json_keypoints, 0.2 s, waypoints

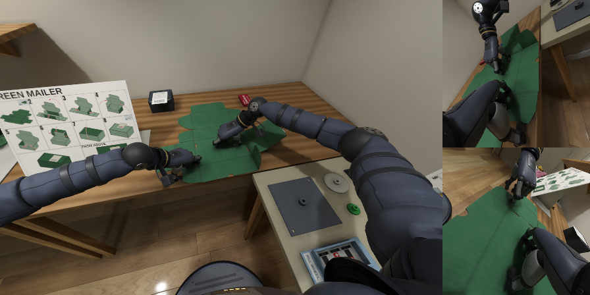R 588 -130 1, 8 1 -100, 5 100 1, 32, tips 15 14 108, 16 78 109, 6 44 75, -10 40 66, -21 39 59. L 482 40 8, 5 -7 -100, -54 83 -8, 35, tips 14 -12 110, 16 -79 109, 6 -44 74, -10 -40 66, -22 -39 60. Base. Head -11 47. Camera 124 -14 515, 67 -13 -73, -19 -98 0
{"right": {"points": [577.5, -130.7, 120.5, 586.4, -155.9, 0.6, 588.8, -104.1, 1.2], "thumb": [15.4, 14.1, 108.2], "index": [15.7, 78.0, 108.9], "middle": [6.1, 43.9, 74.7], "ring": [-9.7, 39.9, 65.8], "little": [-21.3, 39.1, 59.5]}, "left": {"points": [476.2, 47.8, 127.2, 467.5, 62.5, 5.3, 497.3, 16.9, 9.9], "thumb": [14.1, -11.8, 109.7], "index": [15.6, -79.1, 108.9], "middle": [6.0, -43.8, 74.2], "ring": [-9.9, -40.1, 66.1], "little": [-21.6, -39.1, 59.7]}, "base": [0.0, 0.0, 0.000], "head": [-0.192, 0.826]}

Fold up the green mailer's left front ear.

{"right": {"points": [578.1, -131.4, 103.3, 585.1, -159.5, -16.5, 587.7, -104.0, -16.4], "thumb": [17.3, 14.1, 111.2], "index": [14.7, 84.4, 111.4], "middle": [6.1, 44.0, 74.7], "ring": [-9.8, 39.5, 65.6], "little": [-21.0, 39.5, 59.5]}, "left": {"points": [478.8, 40.2, 141.7, 474.0, 48.2, 20.4, 495.7, 15.0, 23.9], "thumb": [18.0, -16.4, 107.7], "index": [15.5, -79.2, 108.8], "middle": [6.1, -43.8, 74.3], "ring": [-10.0, -40.4, 66.6], "little": [-21.2, -39.3, 60.2]}}
